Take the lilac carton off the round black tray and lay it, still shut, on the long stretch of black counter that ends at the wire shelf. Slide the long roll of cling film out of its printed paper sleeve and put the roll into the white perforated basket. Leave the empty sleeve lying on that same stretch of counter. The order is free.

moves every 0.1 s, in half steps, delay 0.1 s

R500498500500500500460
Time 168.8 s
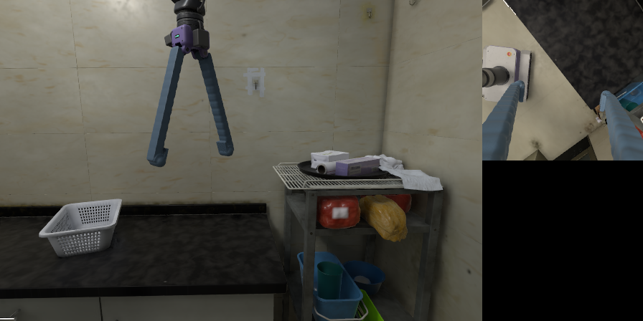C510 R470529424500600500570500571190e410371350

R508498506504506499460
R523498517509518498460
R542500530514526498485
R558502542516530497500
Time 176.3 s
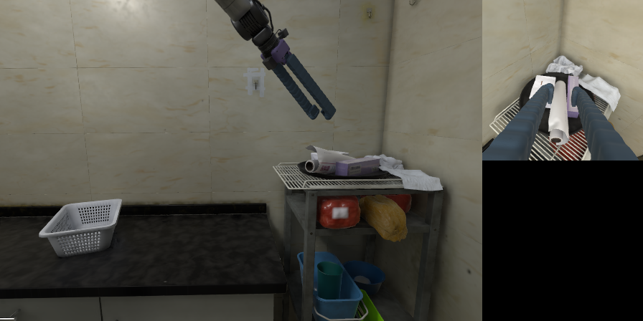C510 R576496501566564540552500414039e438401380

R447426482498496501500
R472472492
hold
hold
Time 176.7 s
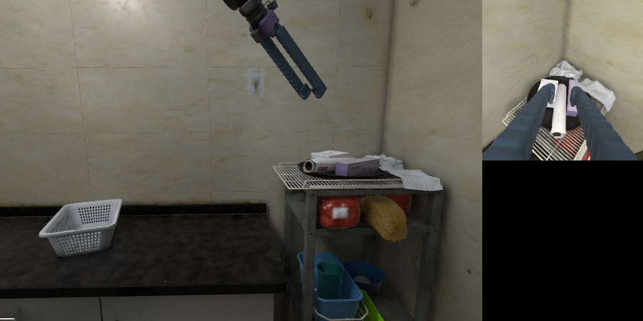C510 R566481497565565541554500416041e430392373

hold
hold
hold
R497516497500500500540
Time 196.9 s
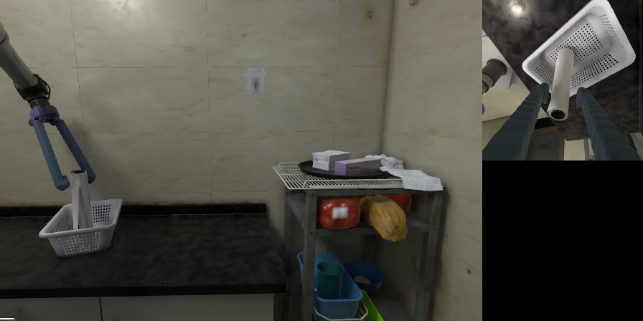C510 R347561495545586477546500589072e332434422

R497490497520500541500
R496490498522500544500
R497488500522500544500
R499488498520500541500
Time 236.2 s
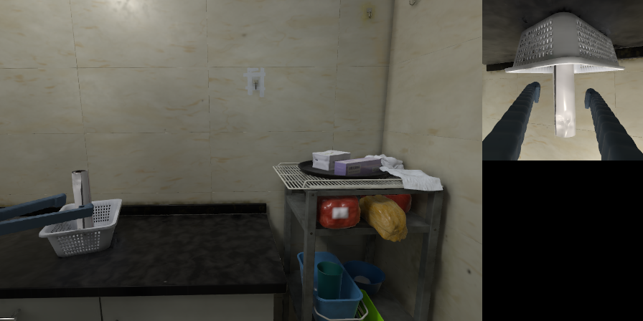C510 R349580488536509593408487537116e292465415

R515518532506494479500
R512514526505496488500
R507506515
R503498503499498498500
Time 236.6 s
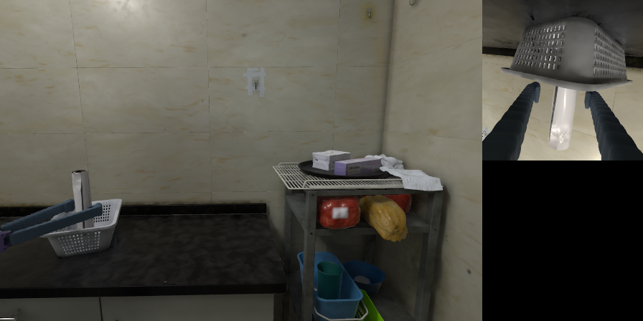C510 R352585495535500594406500535116e298481423

hold
hold
R502498499500500500460
R502498499500500500460
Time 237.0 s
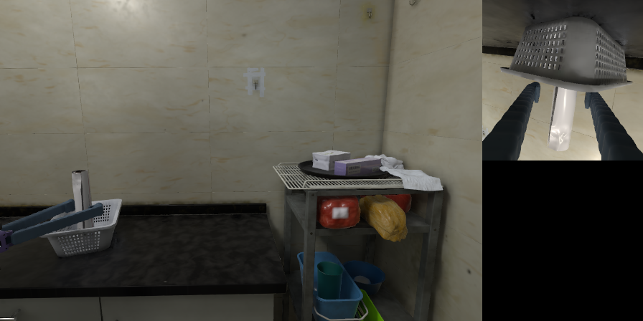C510 R352585495534500594406500534115e299481424

R502498499501500502460
R502496499501500502463
hold
hold
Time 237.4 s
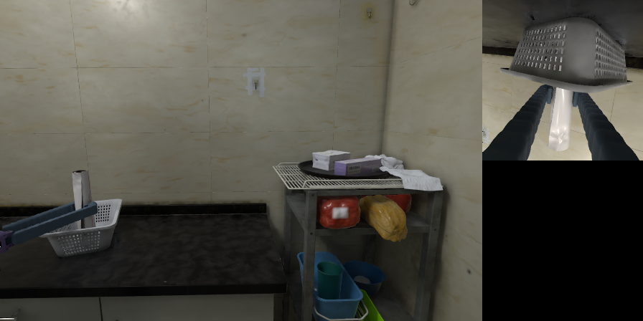C510 R352585495534500594406500534048e299481424

hold
hold
R500484500500500500495
R500468500
R502444499501500502500
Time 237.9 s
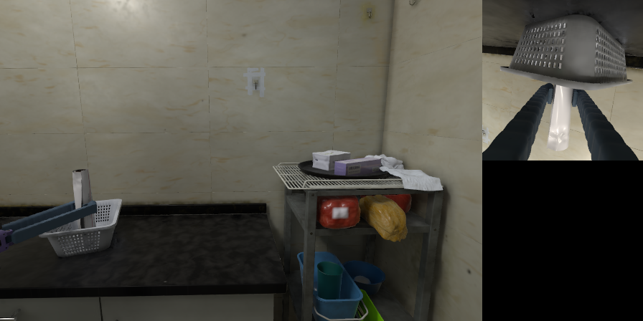C510 R352583495534500594406500534048e299480424

R502424499502500506500
R502414499506500516500
R502412499511502525500
R503424500516502537500
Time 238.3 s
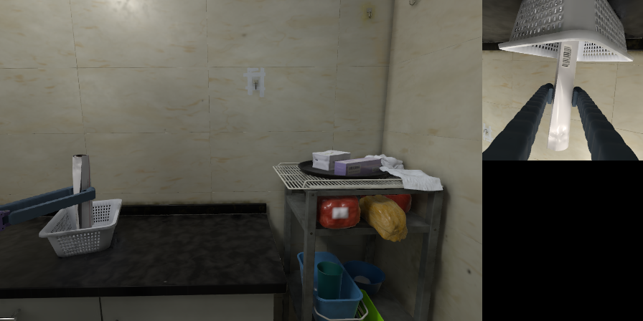C510 R352565495533501594406488533048e302459420

R502442499521502548500
R502462499524500558500
R500476500527500564500
R502488499527500567500
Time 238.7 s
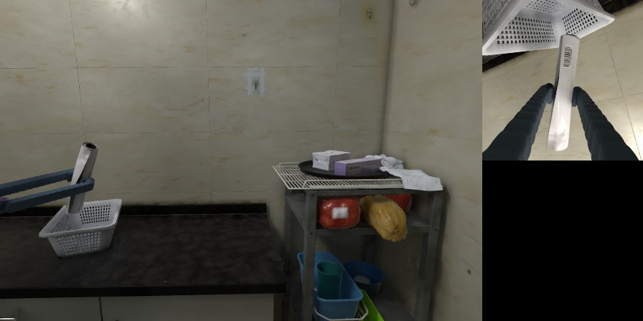C510 R352557495533501594418451530048e303451418

R502494499527502567500
R502498499524500567500
R500498500524500567500
R502496499525500568500
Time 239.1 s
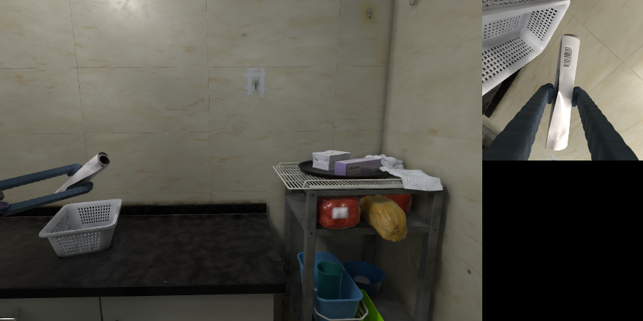C510 R352557495534500594453413517048e303451418

R502496499525500568500
R502496499525500568500
R502496499525500568500
R500496497525500568500
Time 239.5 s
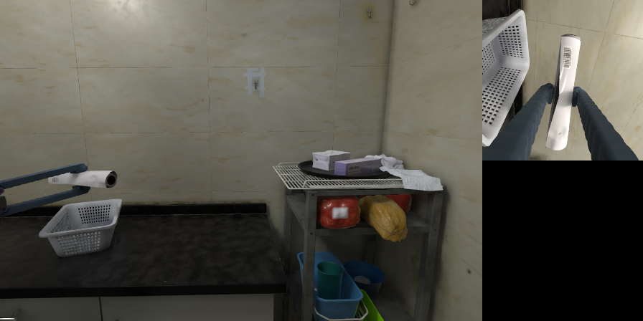C510 R352556495534500594503400499048e303451418

R502496499525500568500
R502496499524500567500
R502496499524500567500
R502496499525500568500
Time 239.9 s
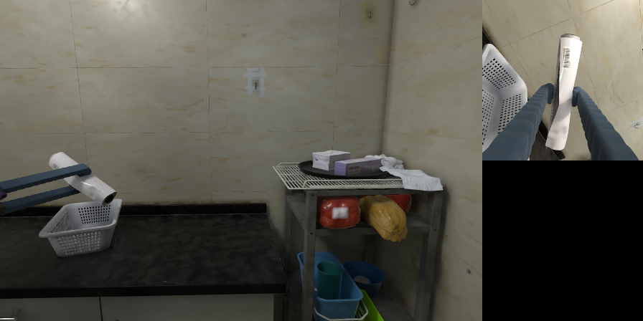C510 R352556495534500594551416482047e303451418

R502496499525500568500
R502496499525500568500
R502498499524500567500
R502504499521500561500
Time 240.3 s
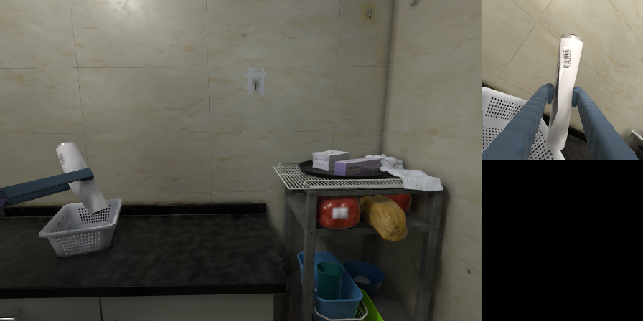C510 R352556495534500594585457470048e303451418

R502514499519500552500
R500532497516500539500
R500550497511500528500
R502566499506500516500
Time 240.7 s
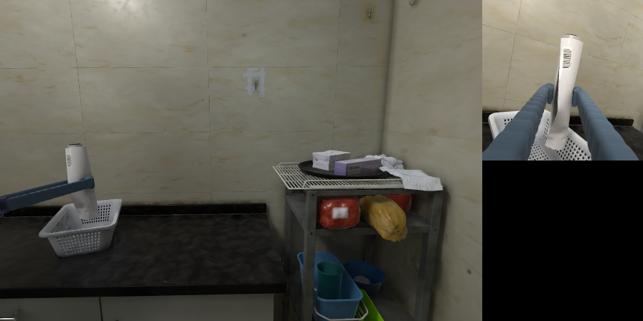C510 R352562495534500594594493466048e302455419

R502572499502498509500
R500568500
R502558499
R502540499498500501500
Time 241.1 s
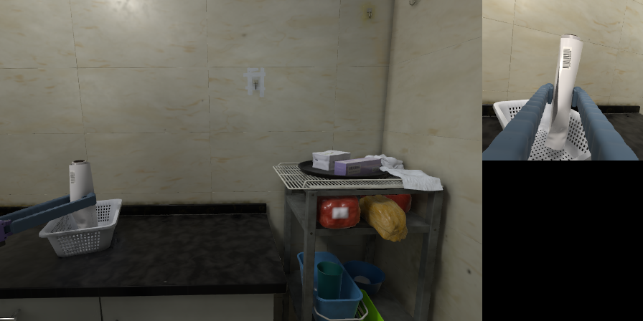C510 R352578495534499594594499466048e300473423

R502524499
R502512499
R500506497
R502502499
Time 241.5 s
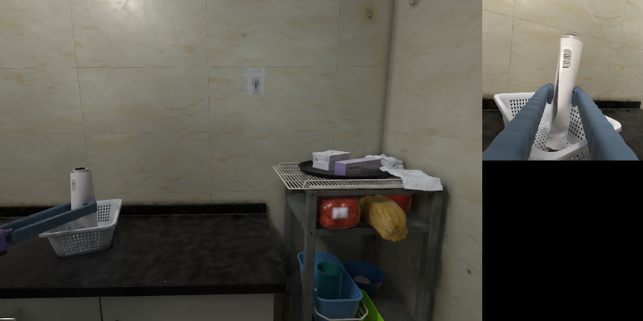C510 R352584495534500594594499466048e300480424

hold
hold
hold
R502496499500500500510
hold
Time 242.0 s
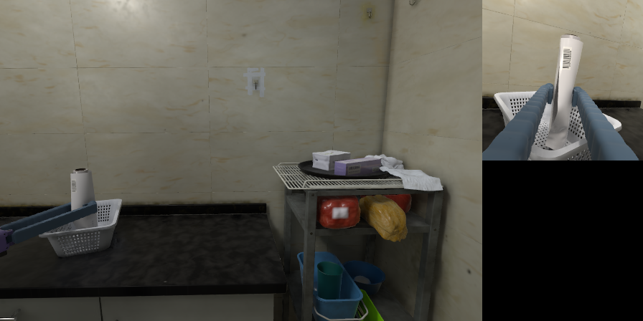C510 R352584495534500594594499466048e300481424

hold
R500498497500500500490
hold
hold
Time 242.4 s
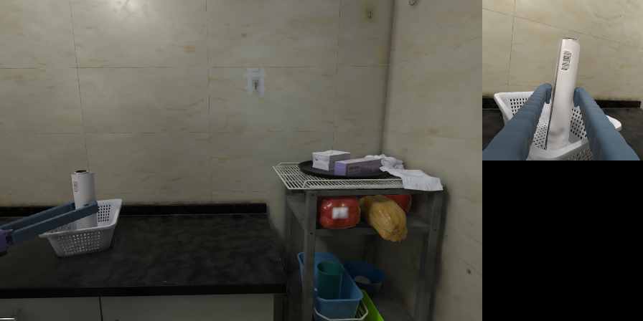C510 R352584495533500594594499467053e300481424

hold
R502496499
hold
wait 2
R502490499
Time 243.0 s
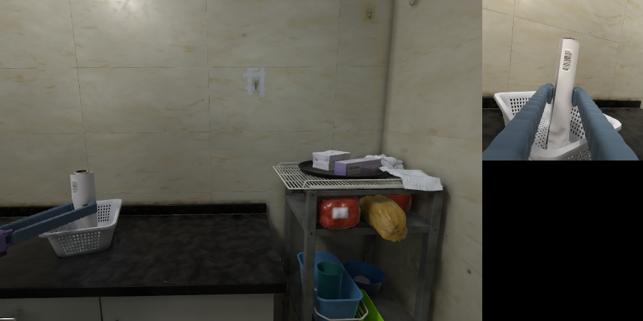C510 R352584495534500594594499467049e300481424

R502482499
R502476499
R502474499
R502476499
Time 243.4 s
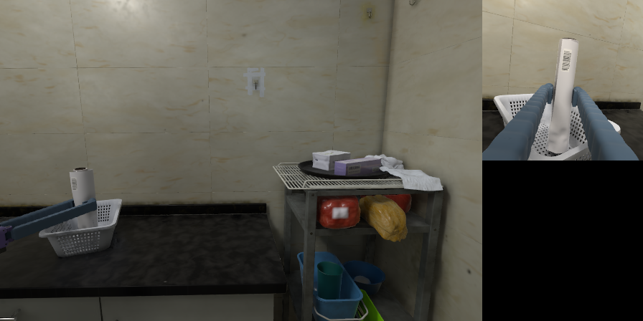C510 R352581495533500594594499467049e300478424

R502478499
hold
R502492499
R502496499
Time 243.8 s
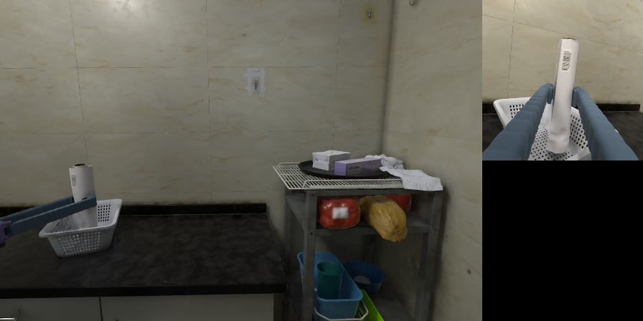C510 R352578495533500594594499467049e300474423

hold
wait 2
R502482499
R502468499
R502454499
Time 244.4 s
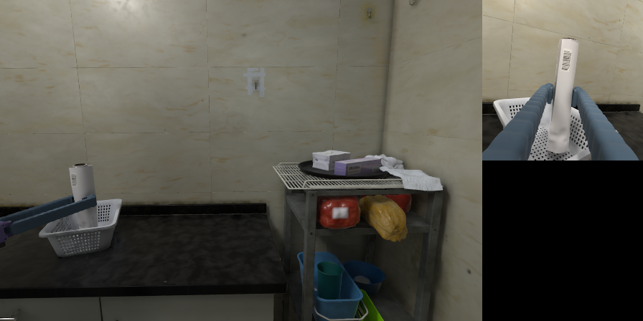C510 R352576495533500594594499467049e301471423

R502446499
R502448499
R502456499
R500474500
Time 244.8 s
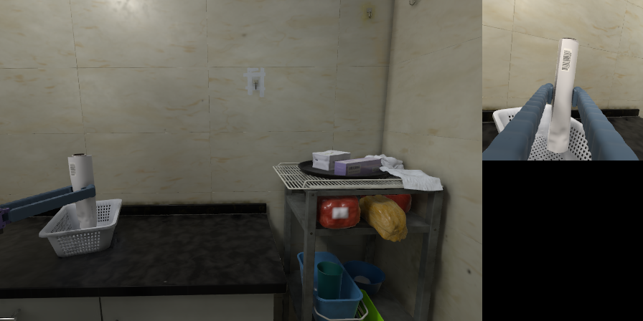C510 R352566495533501594594499467049e302460420

hold
R500496500
hold
hold
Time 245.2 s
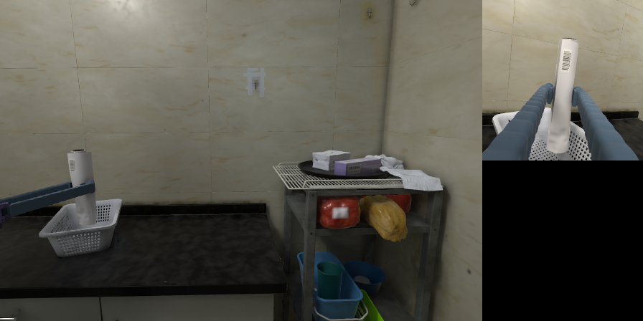C510 R352564495534500594594499466049e302459420

R502496499501500502493
hold
hold
hold
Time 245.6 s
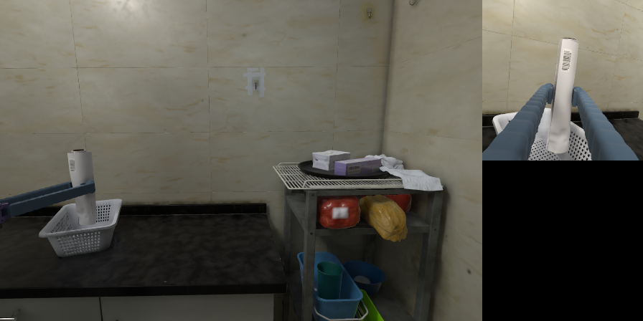C510 R352564495534500594594500466048e302459420

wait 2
R500482497498500494500
R502468496497500487500
R503462497492502478500
R502468499490502467500
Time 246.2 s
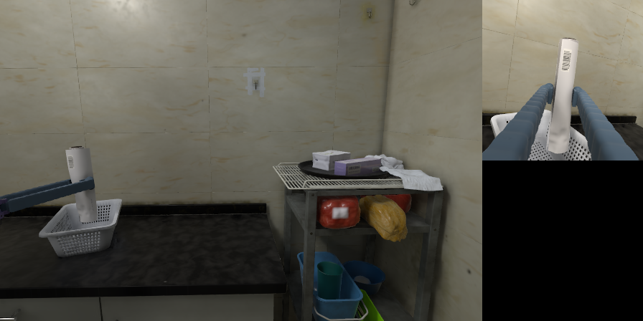C510 R352560495533500594594493467048e302456419

R502476499485500455500
R502484499481500445500
R502492499477500437500
R499496498476500433500
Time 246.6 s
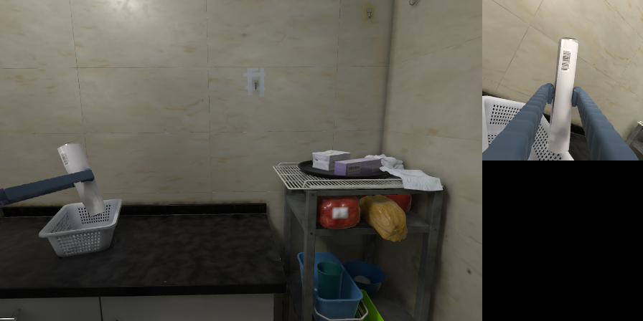C510 R352556495534500594584455470048e303451417

R502496499476500430500
R502496499475500432500
R502496499475500432500
R502496499475500432500
